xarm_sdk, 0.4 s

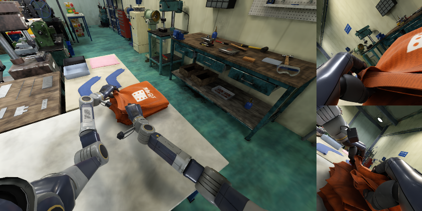R 592 250 886, 58 41 -71, 58 41 71, 6, tips 15 41 122, 22 63 126, 4 60 126, -13 57 123, -28 56 109. L 752 394 885, 63 -13 -77, -75 16 -64, 3, tips 20 -41 123, 22 -60 126, 5 -58 125, -13 -53 122, -27 -54 109. Base. Head 8 42. Camera 117 13 1395, 73 10 -67, 14 -99 0
right.set_servo_cartesian([591.7, 250.4, 885.6, 134.9, 0.0, 125.2])
right.set_gripper_position(50)
right.move_thumb(14.6, 41.0, 122.1)
right.move_index(22.1, 62.9, 126.0)
right.move_middle(4.0, 60.4, 125.6)
right.move_ring(-13.0, 57.2, 122.8)
right.move_little(-27.9, 56.3, 109.4)
left.set_servo_cartesian([752.0, 394.2, 885.3, -140.2, 0.1, -101.6])
left.set_gripper_position(25)
left.move_thumb(20.1, -40.9, 122.9)
left.move_index(21.8, -59.9, 126.1)
left.move_middle(4.7, -57.6, 125.2)
left.move_ring(-12.9, -52.8, 122.2)
left.move_little(-27.2, -53.8, 109.4)
base.move(0.0, 0.0, 0.0)
head.move(8.0, 42.0)

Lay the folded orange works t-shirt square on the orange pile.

right.set_servo_cartesian([590.0, 254.4, 884.6, 134.9, -0.1, 125.2])
right.set_gripper_position(0)
right.move_thumb(18.1, 62.9, 112.0)
right.move_index(20.4, 44.0, 118.8)
right.move_middle(4.6, 51.8, 121.5)
right.move_ring(-12.6, 54.6, 121.7)
right.move_little(-27.7, 57.1, 109.4)
left.set_servo_cartesian([751.2, 398.1, 884.2, -139.4, 0.2, -101.7])
left.set_gripper_position(0)
left.move_thumb(18.7, -65.8, 110.9)
left.move_index(20.2, -41.3, 118.8)
left.move_middle(4.7, -50.3, 121.3)
left.move_ring(-12.7, -51.7, 121.8)
left.move_little(-27.1, -53.7, 109.4)
base.move(-0.1, 0.2, 0.0)
head.move(8.0, 42.1)
